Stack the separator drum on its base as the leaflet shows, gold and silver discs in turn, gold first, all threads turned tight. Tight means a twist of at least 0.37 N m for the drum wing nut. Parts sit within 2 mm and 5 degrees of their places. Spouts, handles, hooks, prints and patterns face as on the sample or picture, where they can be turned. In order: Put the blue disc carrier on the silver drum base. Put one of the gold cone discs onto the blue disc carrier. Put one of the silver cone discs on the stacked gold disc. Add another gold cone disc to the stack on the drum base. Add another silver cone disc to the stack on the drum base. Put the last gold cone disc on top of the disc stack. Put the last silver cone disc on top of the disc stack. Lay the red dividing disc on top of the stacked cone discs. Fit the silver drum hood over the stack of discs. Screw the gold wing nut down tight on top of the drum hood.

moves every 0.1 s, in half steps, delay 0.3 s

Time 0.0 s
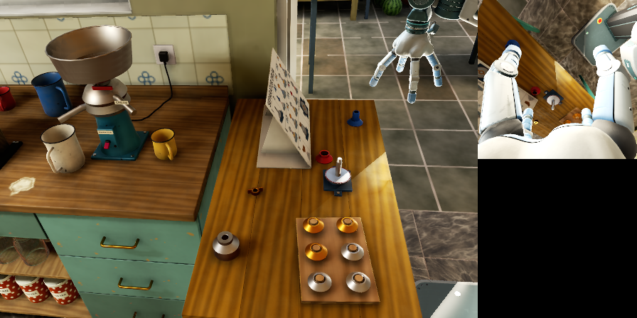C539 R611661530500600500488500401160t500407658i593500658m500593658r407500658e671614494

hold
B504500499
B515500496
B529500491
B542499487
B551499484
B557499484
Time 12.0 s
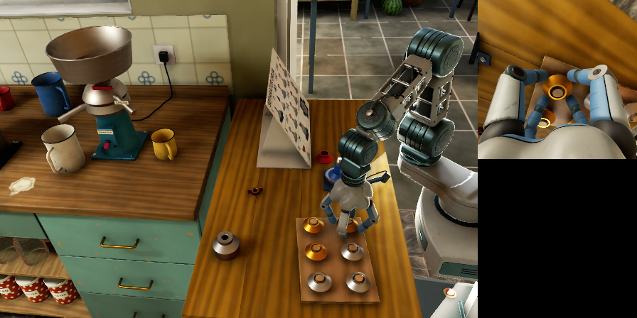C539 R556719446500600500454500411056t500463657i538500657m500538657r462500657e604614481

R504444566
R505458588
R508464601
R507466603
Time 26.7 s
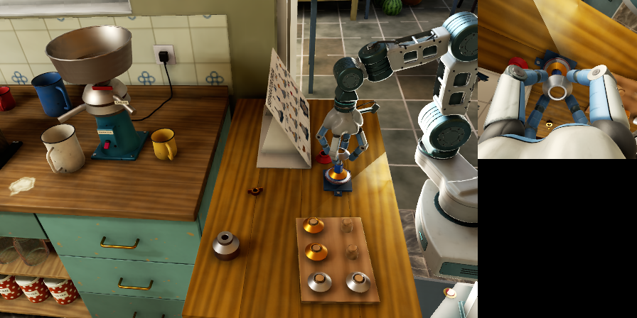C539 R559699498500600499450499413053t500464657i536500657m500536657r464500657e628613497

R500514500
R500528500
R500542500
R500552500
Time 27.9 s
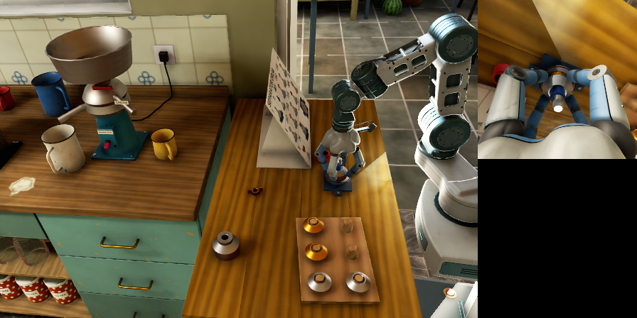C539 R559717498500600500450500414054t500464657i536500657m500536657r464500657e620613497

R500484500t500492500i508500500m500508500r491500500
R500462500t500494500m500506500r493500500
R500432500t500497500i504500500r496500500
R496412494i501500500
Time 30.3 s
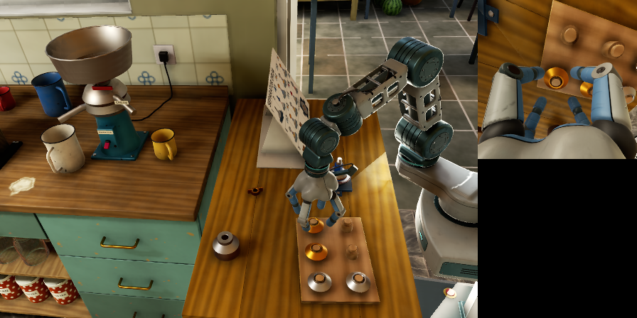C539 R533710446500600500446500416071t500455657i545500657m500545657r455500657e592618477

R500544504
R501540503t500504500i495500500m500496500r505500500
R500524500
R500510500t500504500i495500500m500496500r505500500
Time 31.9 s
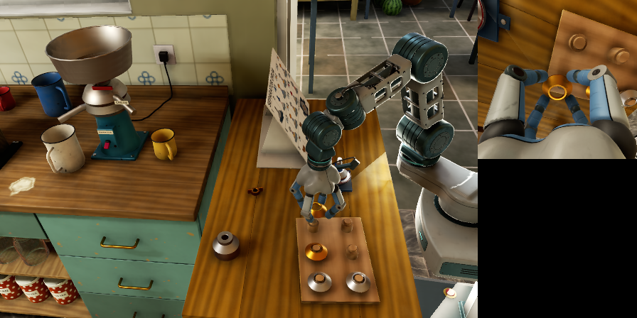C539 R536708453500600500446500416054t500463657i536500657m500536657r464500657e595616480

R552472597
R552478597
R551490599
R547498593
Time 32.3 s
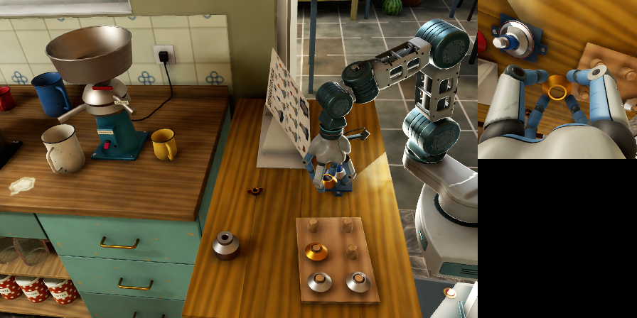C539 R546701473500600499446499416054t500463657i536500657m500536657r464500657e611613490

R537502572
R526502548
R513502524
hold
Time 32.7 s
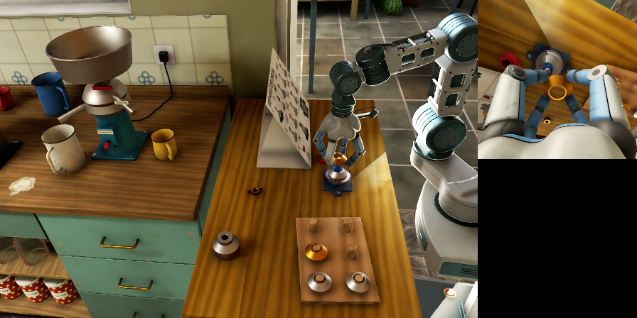C539 R557699493500600499446499416054t500463657i536500657m500536657r464500657e625613495

hold
hold
hold
R498514499
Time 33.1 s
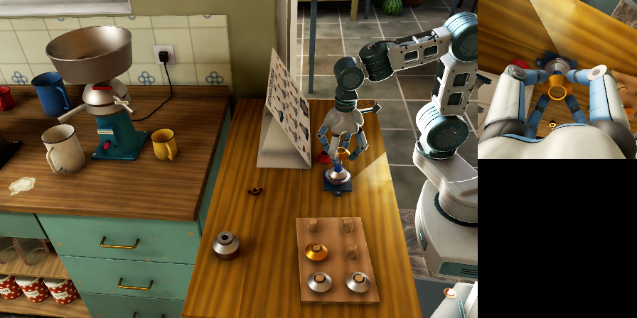C539 R559699498500600500446500416054t500463657i536500657m500536657r464500657e628613496

R498530499
R500544500
R500550500
R500552500
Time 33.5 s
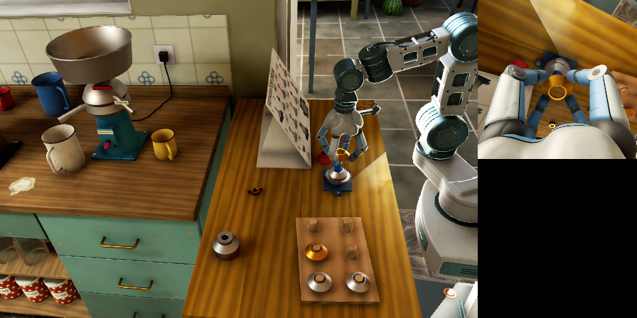C539 R559701498500600500446500416054t500463657i536500657m500536657r464500657e628613496

R500550500
R502540501
R500528500i495499499m500496499r505499498
R500516500t500501500i498500500m500499500r502500500
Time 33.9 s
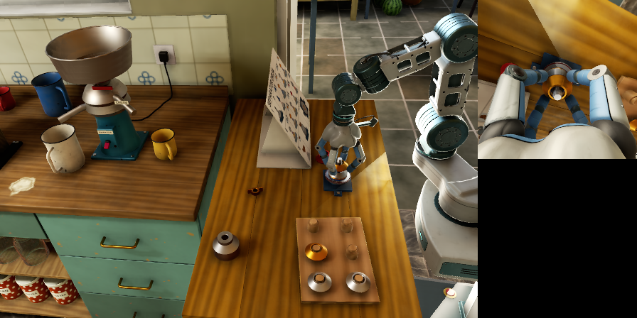C539 R559712498500600500446500416054t500463657i536500657m500536657r464500657e623613496

R500506500t500499500i501500500m500501500r499500500
Rt500497500i503500500m500503500r497500500
R500498500t500495500i505500500m500505500r495500500
R500482500t500493500i508500500m500507500r492500500
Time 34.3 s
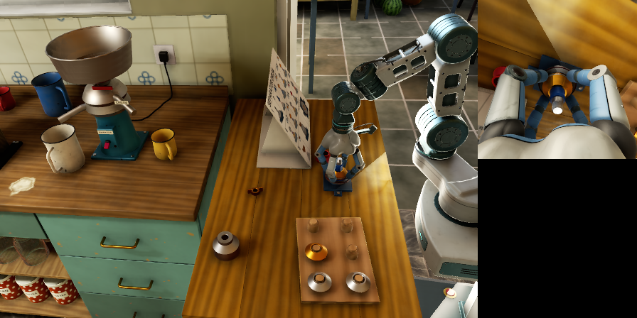C539 R559717498500600500446500416055t500463657i537500657m500537657r463500657e620613496

R500458500i506500500
R501430498r496500500
R500412491
R497424459
R494448422
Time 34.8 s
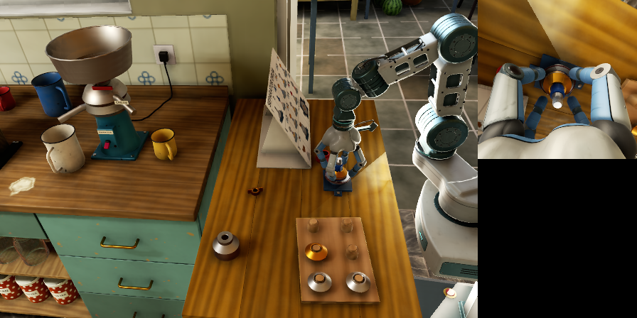C539 R559713498500600500446500416068t500456657i544500657m500543657r456500658e622613496

R491476396
R493492388
R493502387
R493504387
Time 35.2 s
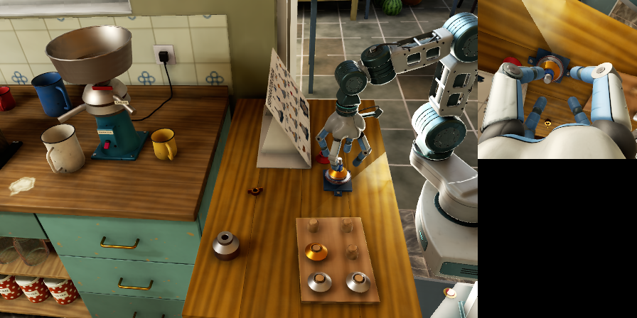C539 R559698489500600500446500416070t500455657i545500657m500545657r455500658e628613495

R492508386
R492510386
R493516387
R494518389
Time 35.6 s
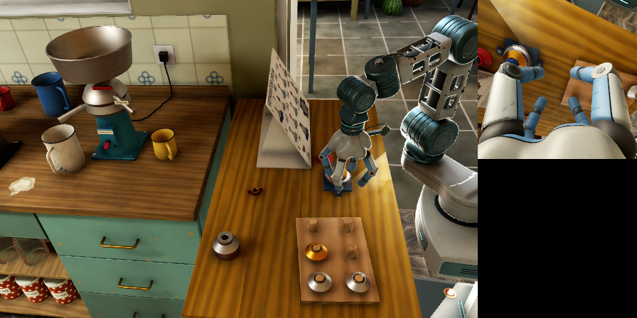C539 R557697465500600501446501416071t500455657i545500657m500545657r455500658e621613493

R494520389
R493520388e444510441
R493522388e445514433
R494522391e450516428
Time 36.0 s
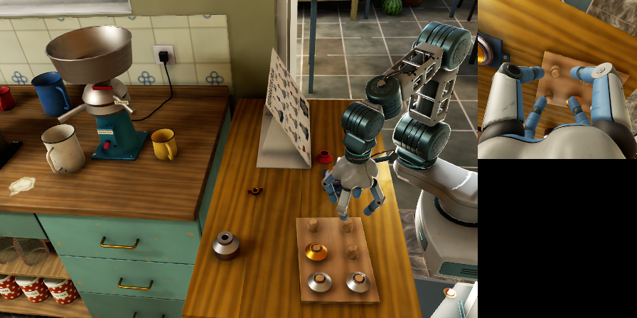C539 R556700441500600501446501416071t500455657i545500657m500545657r455500658e609613484

R493524393e453516425
R494526400e461518429
R495526425e470516442
R496522452e479512459
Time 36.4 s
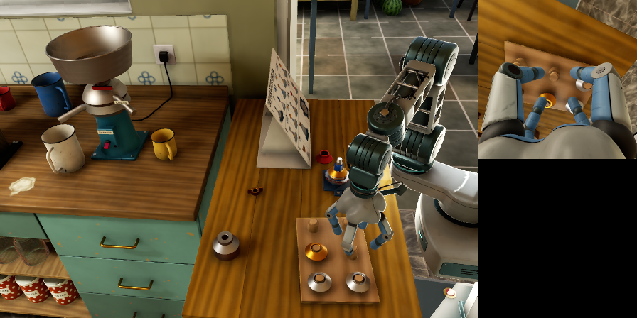C539 R554705417500600501446501416071t500455657i545500657m500545657r455500658e597615470

R498512477e489506482
Re497502496
hold
hold
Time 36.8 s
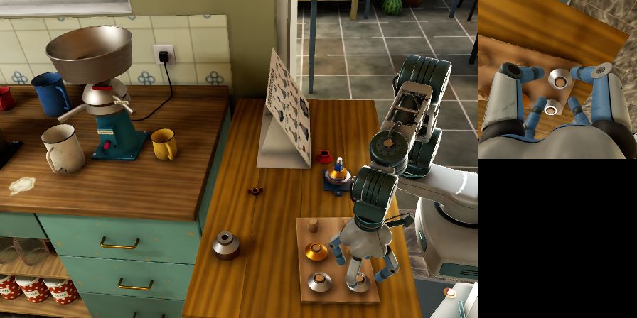C539 R553710401500600501446501416071t500455657i545500657m500545657r455500658e590619457

hold
R499518502
R499536502
R499544502
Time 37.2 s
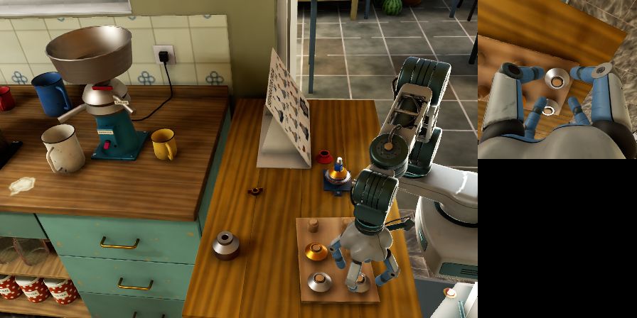C539 R553710400500600500446500416071t500455657i545500657m500545657r455500658e590619456

R501540503t500504500i495500500m500496500r505500500
R501526503
R500510500r505500500
Rt500504500i495500500m500496500r505500500
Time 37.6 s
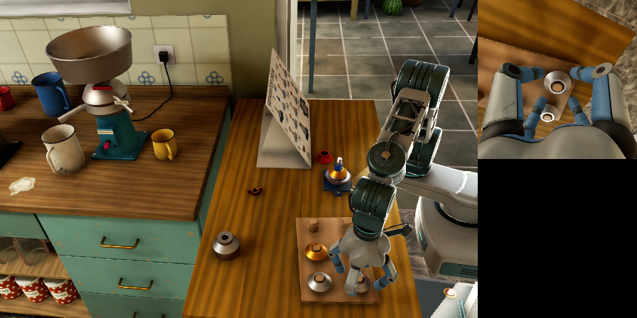C539 R553718400500600500446500416070t500455657i545500657m500545657r455500658e588620454

Rt500504500i495500500m500496500r505500500
hold
R500498500t500499500i499500500m500501500r501500500
R500484500t500502499i495500498m500496499r505500498
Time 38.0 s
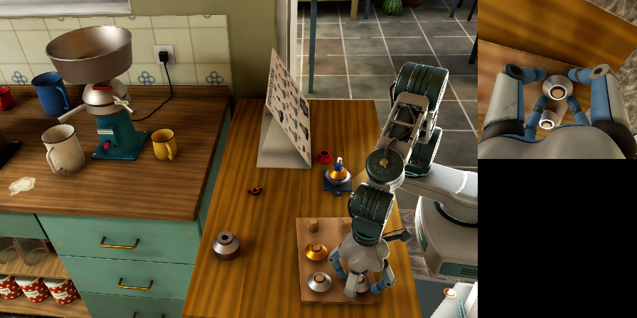C539 R553720400500600500446500416062t500460657i540500657m500541657r460500657e588621453

R501468503t500503499i492500498m500494499r508500498
R502450519i493500498
R502442538t500503500i493500498m500494499r508500498
R504454568
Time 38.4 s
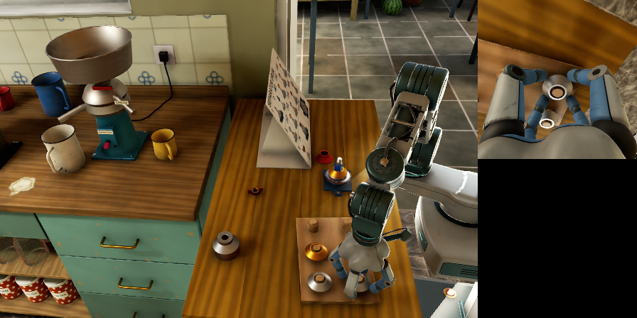C539 R553719400500600500446500416058t500462657i538500657m500539657r463500658e588620454

R506474591
R506484605t500503499
R507484607
R508484605
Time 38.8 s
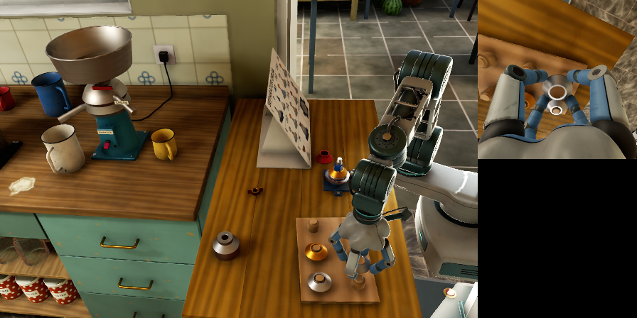C539 R553708408500600500446500416055t500463657i537500657m500537657r464500657e593617463

R506486605
R506486605
R506484605
R506484605
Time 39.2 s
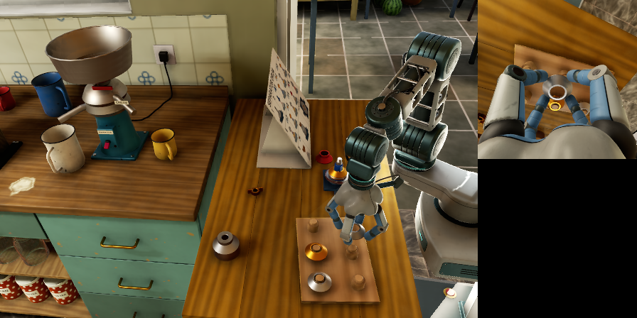C539 R555705430500600499446499416055t500463657i537500657m500537657r464500657e603614478

R506484605
R506484605
R508486605
R506490605
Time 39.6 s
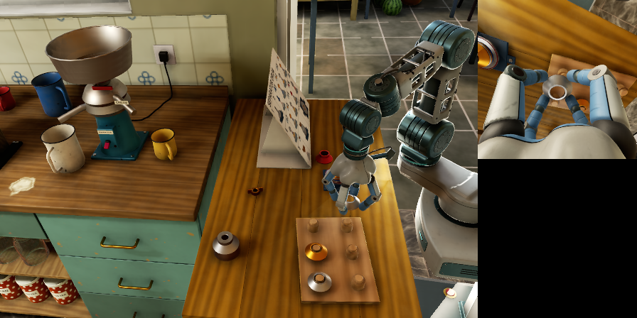C539 R556702453500600499446499416055t500463657i537500657m500537657r464500657e614613489

R505492604
R505498602
R507502594
R506504573
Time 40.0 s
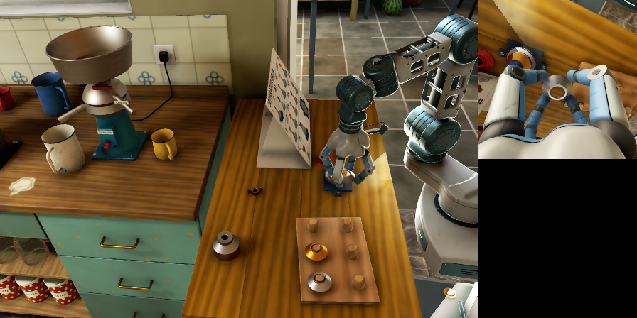C539 R558699478500600499446499416055t500463657i537500657m500537657r464500657e626613495

R501502549
R500502524
hold
hold
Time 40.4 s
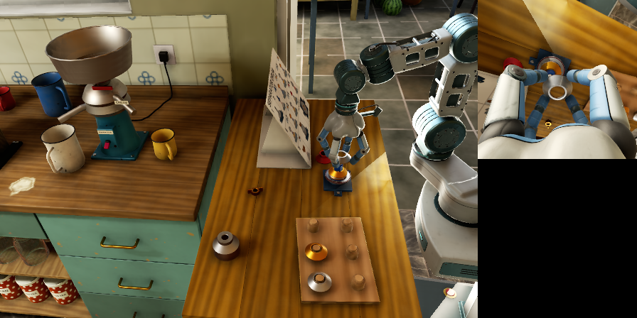C539 R559699495500600499446499416055t500463657i537500657m500537657r464500657e628613496

hold
R500512500
R500526500
R500540500
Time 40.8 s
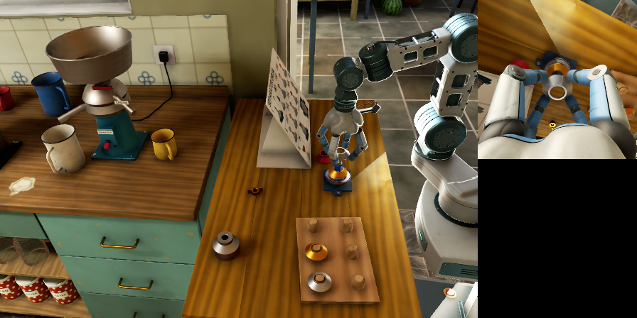C539 R559699498500600500446500416055t500463657i537500657m500537657r464500657e628613496

R500548500
R500550500
R500548500
R500538500
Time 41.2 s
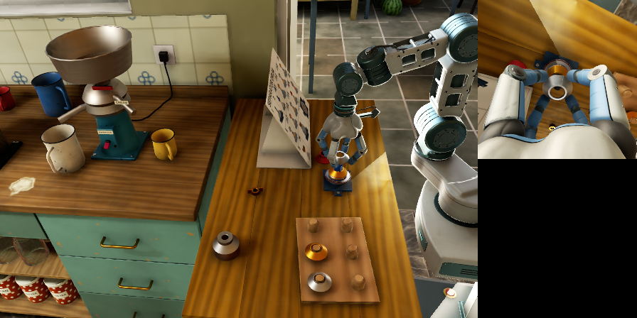C539 R559704498500600500446500416055t500463657i537500657m500537657r464500657e626613496

R500526500t500502500i495500499m500496499r506500499
R500514500t500501500i498500500m500499500r502500500
R500506500t500499500i501500500m500501500r499500500
Rt500497500i503500500m500503500r497500500
